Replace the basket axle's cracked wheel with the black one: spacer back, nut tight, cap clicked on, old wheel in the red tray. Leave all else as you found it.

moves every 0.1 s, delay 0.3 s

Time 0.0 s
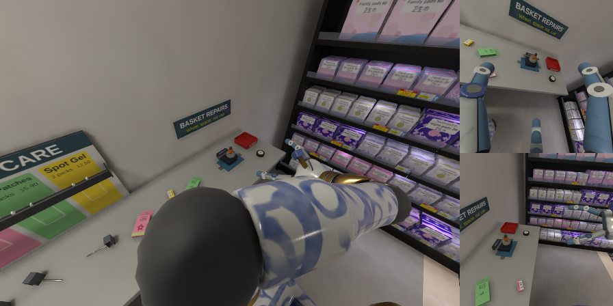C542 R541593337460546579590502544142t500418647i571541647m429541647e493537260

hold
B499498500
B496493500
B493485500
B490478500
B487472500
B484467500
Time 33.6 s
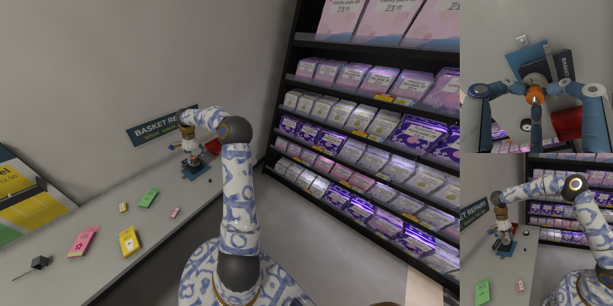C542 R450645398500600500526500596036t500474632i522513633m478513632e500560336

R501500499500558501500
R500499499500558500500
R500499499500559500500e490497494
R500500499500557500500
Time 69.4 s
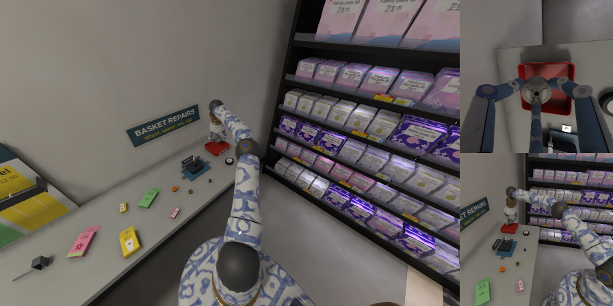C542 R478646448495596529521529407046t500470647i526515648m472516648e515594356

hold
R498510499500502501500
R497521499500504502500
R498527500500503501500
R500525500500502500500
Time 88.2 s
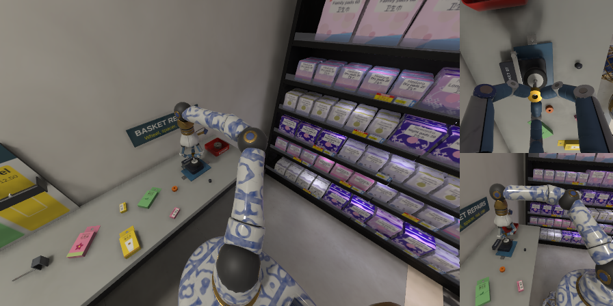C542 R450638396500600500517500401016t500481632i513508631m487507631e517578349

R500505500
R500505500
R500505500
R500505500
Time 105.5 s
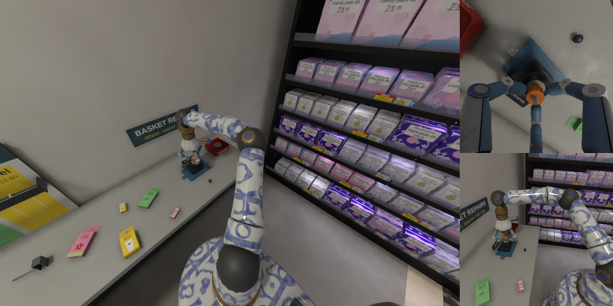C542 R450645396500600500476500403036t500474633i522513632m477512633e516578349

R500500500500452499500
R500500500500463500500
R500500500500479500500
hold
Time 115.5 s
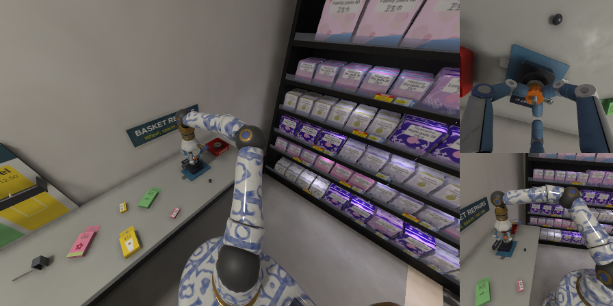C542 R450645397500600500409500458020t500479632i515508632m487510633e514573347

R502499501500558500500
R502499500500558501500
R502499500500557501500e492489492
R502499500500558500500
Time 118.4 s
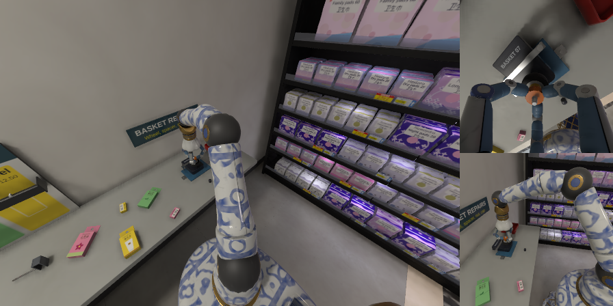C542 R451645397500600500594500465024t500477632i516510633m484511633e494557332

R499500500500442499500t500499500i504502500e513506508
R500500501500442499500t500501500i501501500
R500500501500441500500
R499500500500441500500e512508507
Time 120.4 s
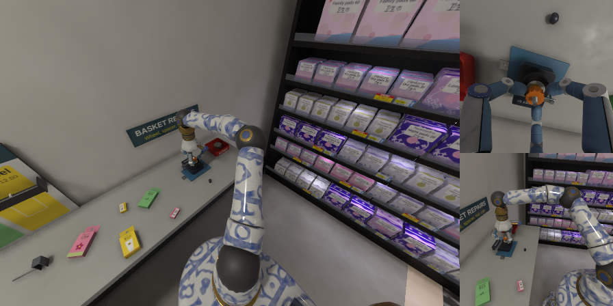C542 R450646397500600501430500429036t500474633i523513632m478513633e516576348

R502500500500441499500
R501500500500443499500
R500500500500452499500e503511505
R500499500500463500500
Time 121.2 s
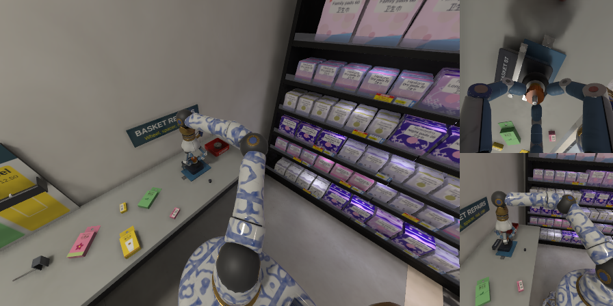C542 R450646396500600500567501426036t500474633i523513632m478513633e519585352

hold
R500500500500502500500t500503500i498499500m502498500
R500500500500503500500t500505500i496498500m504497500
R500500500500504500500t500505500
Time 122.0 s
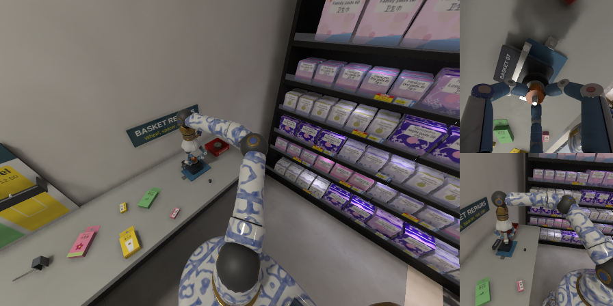C542 R450646396500600500566500425028t500478633i519511632m481511633e519585352

R500499500500524500500t500501499i499499499m501500499e499497498
R499499500500538501500t500505498i495497497m505497497
R499500500500551501500t500509496i490495493m509494493
R499500500500557500500t500510495i487494491m512492491e495488495
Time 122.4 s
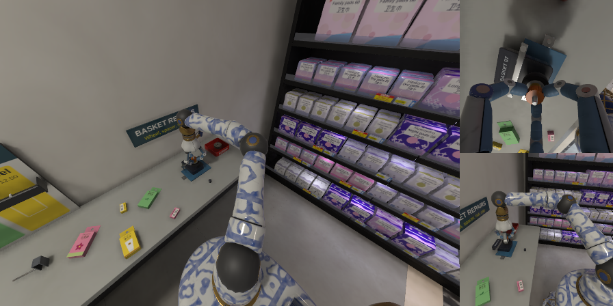C542 R450646396500600500553500415024t500476633i516509633m485509633e519584352

R499499500500558500500t500508496
R499499501500558501500e495488494
R500499501500558501500
R500499501500558501500e494489494
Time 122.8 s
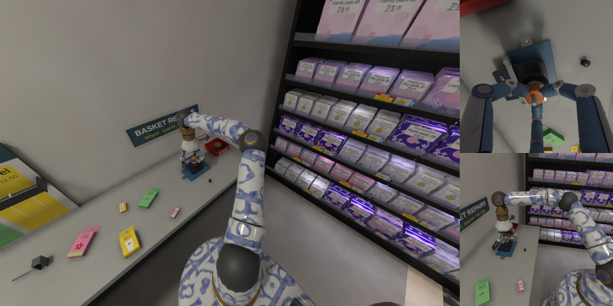C542 R450646396500600500482500402020t500479632i515508632m486510632e517579349

R500499501500558500500
R500499501500559500500
R501499501500559501500e493488494
R501499501500558501500
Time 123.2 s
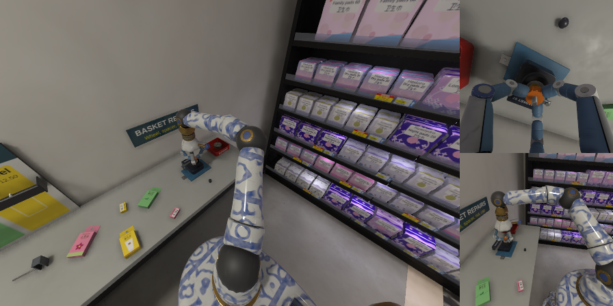C542 R450646397500600500414500448020t500479632i515508632m486510632e514573347

R501499501500557501500
R502499500500558500500e491490493
R502499500500558501500
R502499500500558501500
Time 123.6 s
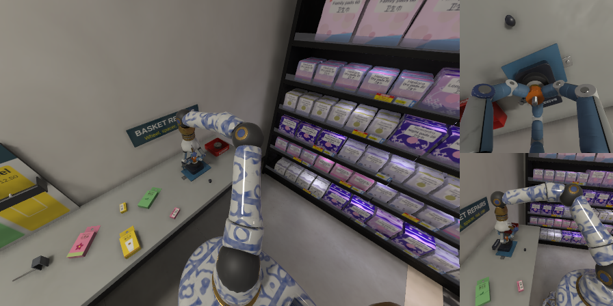C542 R450646397500600500405500531020t500480632i515508632m486510632e510568343

R502499500500558501500e491490492
R502499500500558501500
R502499499500558501500
R502500499500557500500e491492493
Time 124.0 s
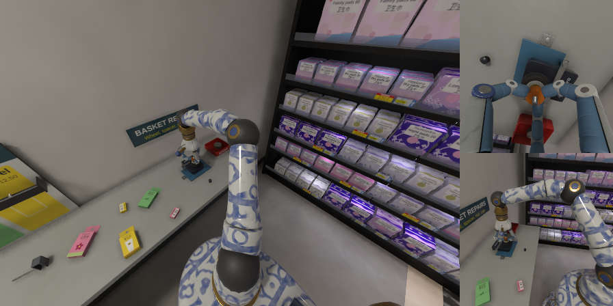C542 R450646397500600500461500592020t500480632i515508632m486510632e506564340

R502499499500558500500
R501499498500558501500
R501500498500558501500
R501500498500558501500i487496492m510490491e490494493
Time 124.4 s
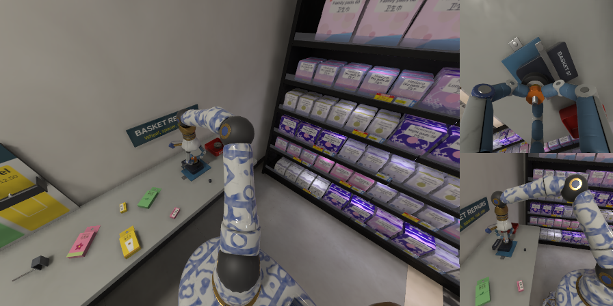C542 R451646398500600500544500590020t500480632i516508632m487510632e502561337

R501500498500558500500
R500500498500557500500
R500500498500556501500e490495494
R500499499500548501500
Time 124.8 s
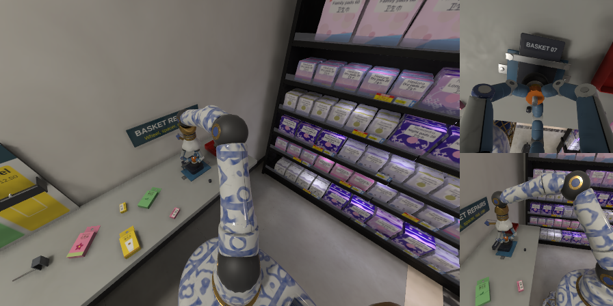C542 R451646397500600500597500525020t500479632i515508632m486510632e497558334

R500499499500537500500
R500499499500520500500
R500499500500507500500
hold
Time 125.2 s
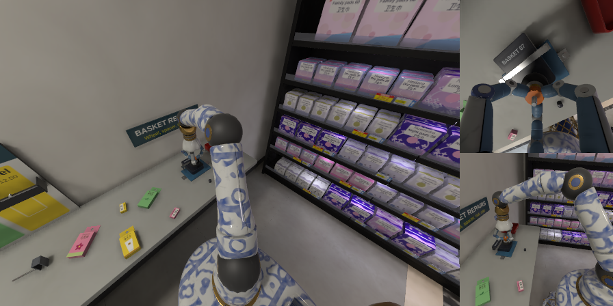C542 R451646397500600500588500452020t500479632i515508632m486509632e493556331

hold
hold
hold
hold
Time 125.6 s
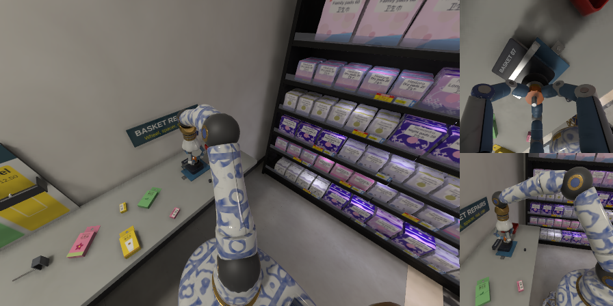C542 R451646397500600500582500442020t500479632i515508632m486509632e493556331

hold
R500498500500499500500t500504498i494498497m506495496
R500498500500496500500t500499500i499500500m501500500
R500499500500487500500i501500500m499500500
R500499500501476500500t500498500i501501500m499501500
R500499500501462499500t500498499i502501499m498501499e509503505
R500500500500450499500t500497499i502501499m498502499
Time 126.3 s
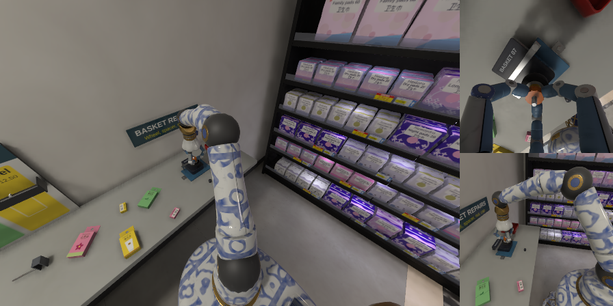C542 R451646397500600500584500446022t500478632i515509633m485510633e493556332

R500500501500445499500t500495500i507503499m494503500
R499500500500444500500t500498501i506503500
R499500500500444500500e512506508
R500500501500444499500
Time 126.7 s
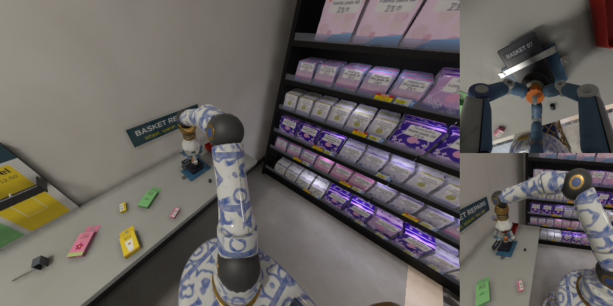C542 R451646397500600500600500504028t500475631i517510632m483511632e497558334

R500500501500444499500
R499500500500443499500e511508508
R499500500500443499500
R499500500500444499500
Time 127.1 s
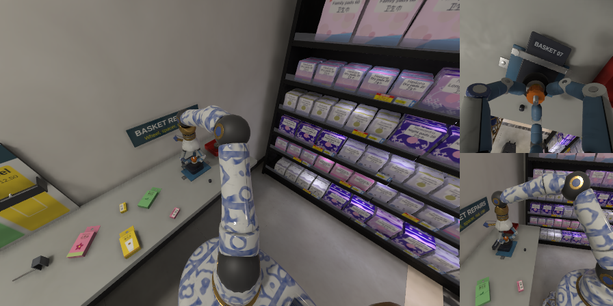C542 R451646397500600501565499576036t500474632i523513632m478513633e501560336

R499500499499445499500e511510509
R499500500499444500500
R500500500500444500500
R499500499500445499500e510510507
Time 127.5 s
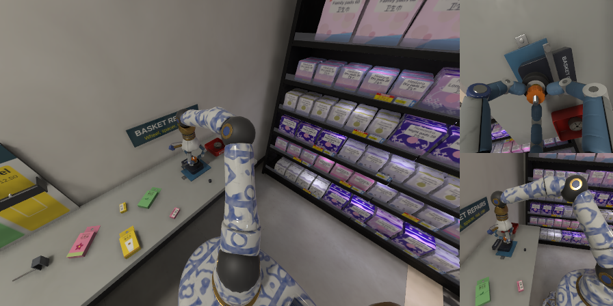C542 R450646397500600501487499599036t500474632i523513632m478513633e506564340

R499500499500444499500
R499500500500445499500
R500500499500453499500e508510506
R500500499500464500500
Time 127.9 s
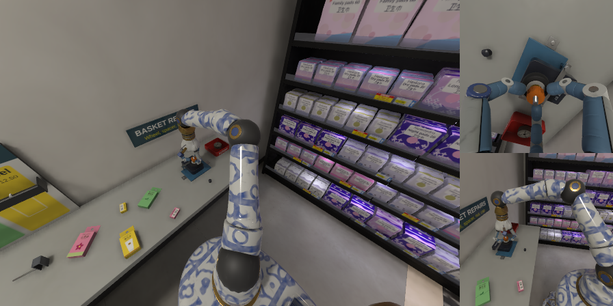C542 R450646397500600500418500557036t500474632i523513632m478513633e510568344

R500500500500480500500
R500500499500492500500
R499500499
hold
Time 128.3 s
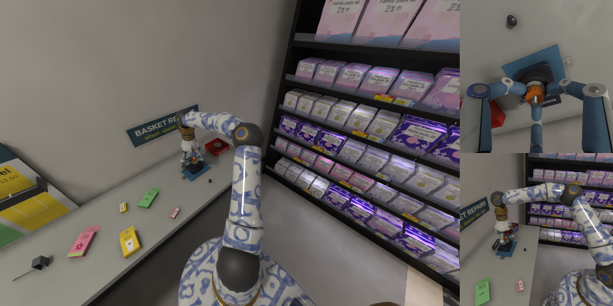C542 R450646397499600500400500499036t500474632i523513632m478513633e513571345

R500500500500501500500t500504500i498499500m503498500
R500500500500502500500t500507500i496498500m504497500
R500499500500503500500m504497500
R500499500500503500500i496498500m505497500
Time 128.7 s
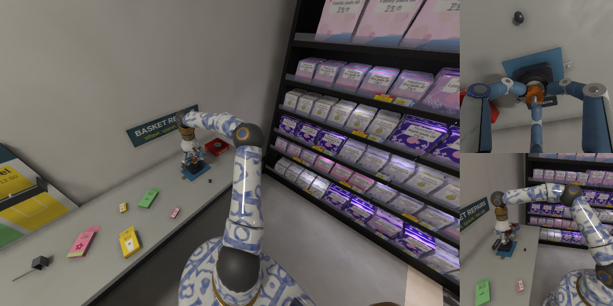C542 R449646397500600500400500495036t500474632i523513632m478513633e513571345

R500500500500504500500t500498500i496498501m505497500
R500500500500504500500i496498500m502499499
R500500500500505500500i496497500m500500499
R500500500500513500500i495497500
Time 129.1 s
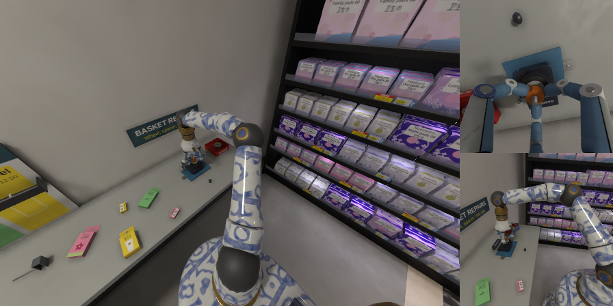C542 R450646397500600500400500500026t500479633i519511632m483510633e512571345

R500500500500523500500
R501499500500535500500t500505498i496498497m505497497e496495496
R501500501500544500500t500511494i489494490m513492491
R501500501500547501500t500516490i482490483m520487484
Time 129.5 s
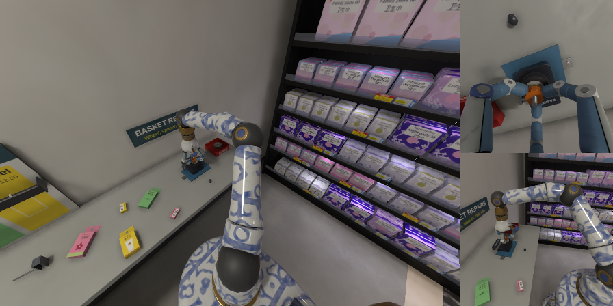C542 R449646397500600500401500515024t500476633i514508633m483510633e511570344

R501499501500547501500t500515490i480490482m520486483
R502499501500548501500i480490483e493492494
R502499500500548500500
R502498500500548500500
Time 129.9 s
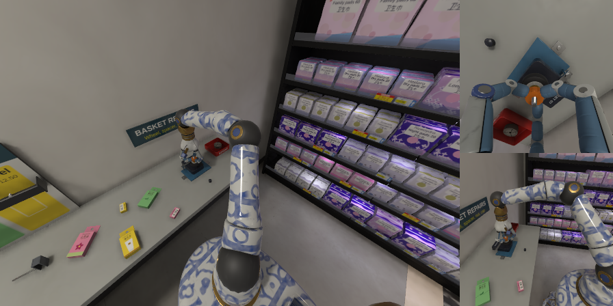C542 R450646397500600500429500570021t500479632i514507632m485511632e508566342

R502498500500548501500e494492493
R503498499501548501500
R503499499500548500500
R502499499500548500500
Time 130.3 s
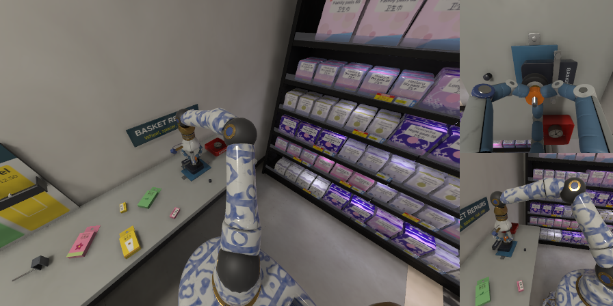C542 R450646397500600500492500600021t500480632i514507632m485511632e505563339

R502499499500547500500i477491482m518485484e493494494
R502499498500547500500i477493482m516484484
R501499498500546501500i475495481m515483484
R501499498500535500500
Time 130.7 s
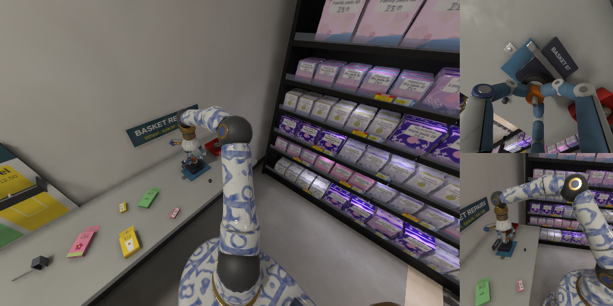C542 R451646398500600500558500581021t500480632i517505632m488513632e501560336

R500499500500483499500i473498482m513480485
hold
Rm514480484
hold
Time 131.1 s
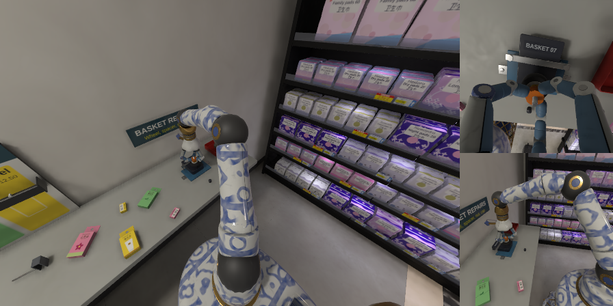C542 R451646398500600500590500543021t500480632i518502632m490515631e499559335

hold
R501500498500507501500i475498481m516480482e503500500
R501500498500513501500
R501500498500516500500
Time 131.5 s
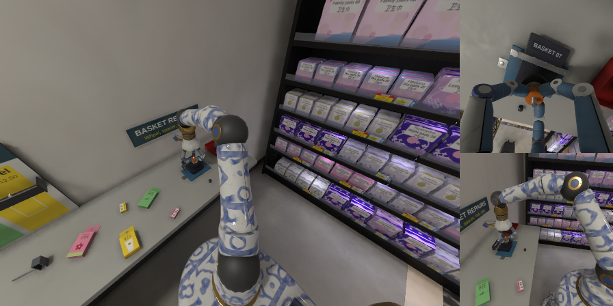C542 R451646398501600501578499562020t500480632i515504632m487513632e499559335

R501500498499516500500i474499481m514478483
R501500498499512500500
R501499498500508500500
R501499499500506500500i473500481m511476483
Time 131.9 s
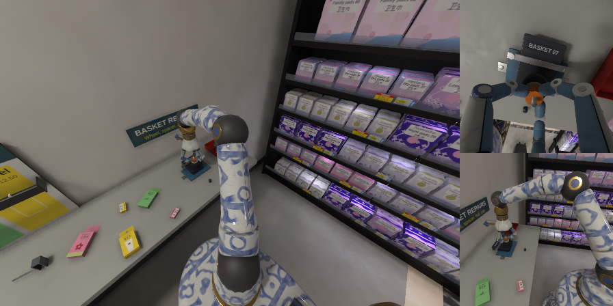C542 R451646398501600501588499547020t500480632i516503632m489515632e498559335

R501499499500506501500
R501500499500507500500i474499481m509475483
R501500499500507500500
R500499500500498500500
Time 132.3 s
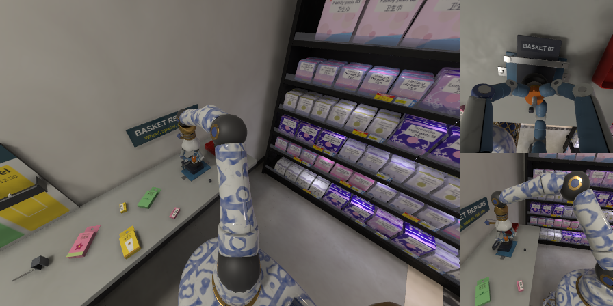C542 R451646398500600500593500537020t500479632i514506632m490515632e498559335

Rm508474483
hold
Rt501516490i478495483m509474483
hold
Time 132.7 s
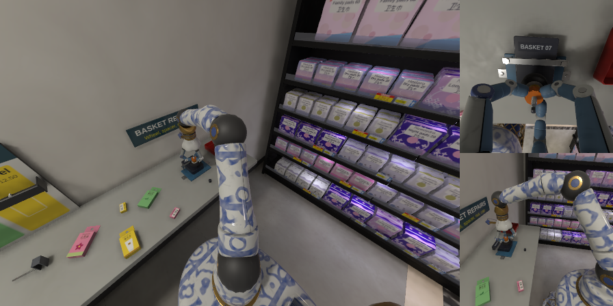C542 R451646398500600500593500536019t500479632i512508632m490514632e498559335

Rt500510495i486497491m506483491
R500500499500499500500t500502499i497499499m501497499
R500500499500498500500t500499500i501500500m499500500
R500500499500498500500t500498500i501501500m498501500
R500500500500498500500t500498500i501501499m497501500
R500500500500497500500t500497500i501502500m497501500
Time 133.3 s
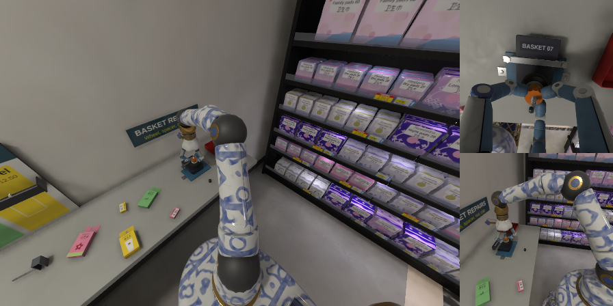C542 R451646398500600500592500539021t500478632i513509633m490514632e498558335

R500499500500497500500t500493500i509505500m491503501
R500498500500497500500i511506500m489502501
R500493500500497500500t500497500i509504500m490500500
R500483500m494499500
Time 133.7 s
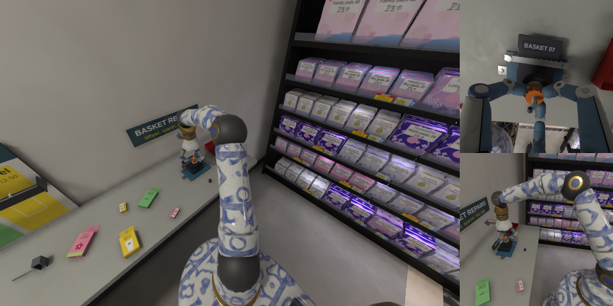C542 R451646398500600500591500542029t500474632i516511633m485516632e498559335

R501475499m497499500
R502474497
R506480494500501500500m499499500
R511490488500505500500
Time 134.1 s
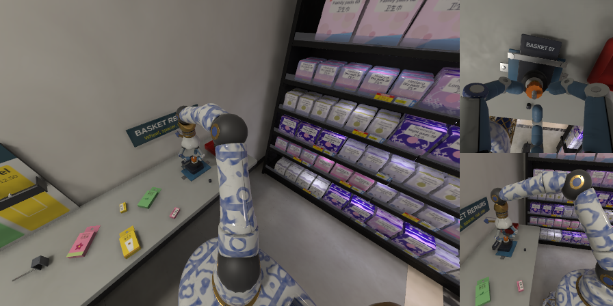C542 R451639398500600500589500545042t500470632i525515633m476515632e498557333

R518498481500508500500e513485482
R526505473499511500500
R532510468499513500500
R531516467499514500500
